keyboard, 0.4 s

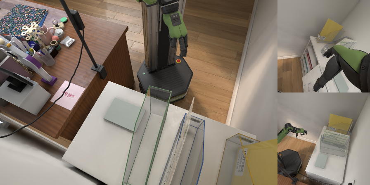R 118 545 499, 0 100 0, 35 0 -94, 96, tips 15 -12 123, 24 105 124, 6 106 125, -10 40 67. Camera 794, -7 89 45, 100 8 0

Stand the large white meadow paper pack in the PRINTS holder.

> r26 ring 0 0 -1
